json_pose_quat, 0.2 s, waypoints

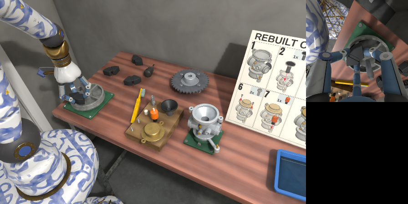R 290 198 63, -1 0 -100, 94 34 -1, 36, tips 0 -26 146, 21 12 145, -24 13 146. Base. Camera 113 -520 633, 42 58 -69, 74 -66 -10
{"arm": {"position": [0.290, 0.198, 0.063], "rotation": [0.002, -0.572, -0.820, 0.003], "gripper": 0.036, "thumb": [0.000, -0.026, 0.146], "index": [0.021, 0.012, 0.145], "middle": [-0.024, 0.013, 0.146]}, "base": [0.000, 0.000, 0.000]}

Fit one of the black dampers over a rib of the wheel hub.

{"arm": {"position": [0.291, 0.192, 0.062], "rotation": [0.001, -0.576, -0.818, 0.000], "gripper": 0.021, "thumb": [0.000, -0.010, 0.139], "index": [0.004, 0.001, 0.136], "middle": [-0.005, 0.001, 0.137]}, "base": [0.000, -0.001, 0.000]}
